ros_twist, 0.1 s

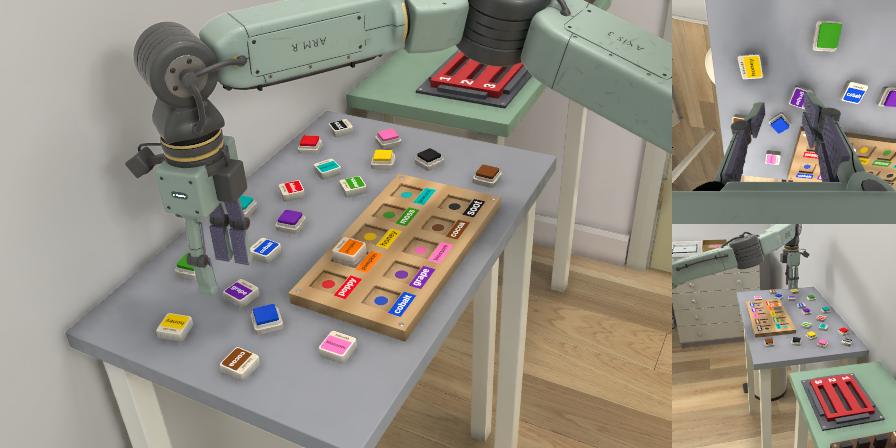R 824 -15 72, -1 0 -100, -22 -98 0, 49. Camera 540 672 624, 17 -80 -57, -99 -15 -8

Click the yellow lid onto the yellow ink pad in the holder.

twist: {linear: {x: 0.115, y: 0.077, z: -0.033}, angular: {x: 0.05, y: 0.00, z: 0.19}}
gripper: {position: 0.049}
